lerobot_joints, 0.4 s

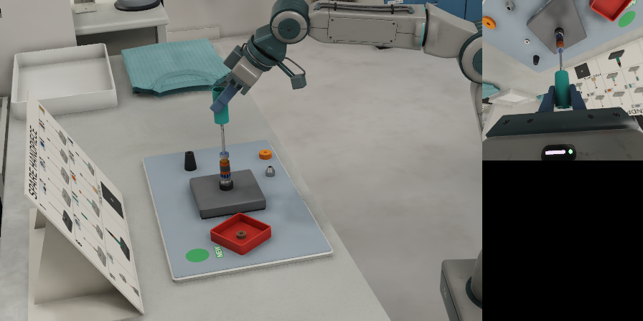R joints 6 8 2 77 -8 56 12, 634 -66 228, 62 -15 -77, 24 97 0, 28. Torso joints 232. Base. Camera 529 1363 852, 4 -88 -47, -100 -2 -5
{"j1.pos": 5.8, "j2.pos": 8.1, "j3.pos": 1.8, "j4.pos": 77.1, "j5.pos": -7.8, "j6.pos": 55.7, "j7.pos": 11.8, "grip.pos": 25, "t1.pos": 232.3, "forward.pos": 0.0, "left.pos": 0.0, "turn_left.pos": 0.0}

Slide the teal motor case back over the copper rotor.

{"j1.pos": 5.7, "j2.pos": 7.4, "j3.pos": 1.7, "j4.pos": 81.5, "j5.pos": -8.1, "j6.pos": 52.1, "j7.pos": 12.4, "grip.pos": 16, "t1.pos": 232.3, "forward.pos": 0.0, "left.pos": 0.0, "turn_left.pos": 0.0}
